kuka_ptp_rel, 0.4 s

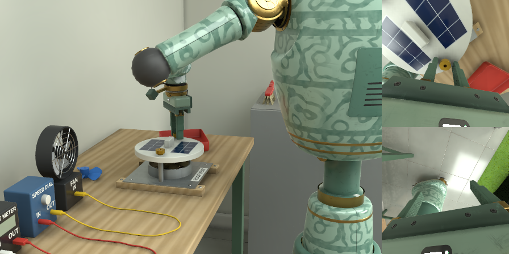R joints 7 -2 12 94 135 122 126, 372 -294 -9, 0 0 -100, 0 -100 0, 110. L joints -23 64 5 125 91 -104 -21, 264 404 117, 0 -1 -100, 99 13 0, 34. Torso joints 474. Base. Camera -1179 735 545, 93 -24 -27, -25 -97 -1

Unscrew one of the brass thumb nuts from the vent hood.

R: PTP_REL {A1 0.03, A2 -0.09, A3 0.11, A4 -0.27, A5 0.11, A6 -0.36, A7 0.11}
L: PTP_REL {A1 0.05, A2 -0.92, A3 0.41, A4 -0.06, A5 0.08, A6 -1.02, A7 -50.65}
SET_torso({t1 1.1})
